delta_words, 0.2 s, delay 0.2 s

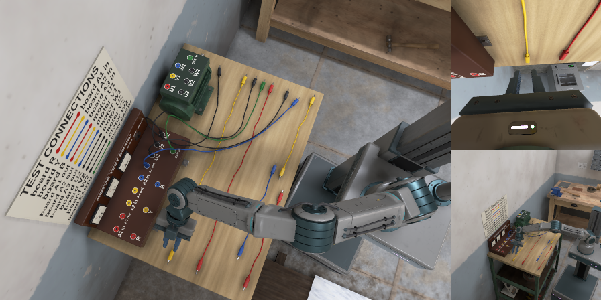R -147 1101 6, -23 76 -60, 94 1 -34, 23. Base. Camera 1171, 2 96 27, 100 -2 0

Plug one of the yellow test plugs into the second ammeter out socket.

R right 3 down 24 near 9 tipnear 3 cw 2 tipleft 1 B500500500
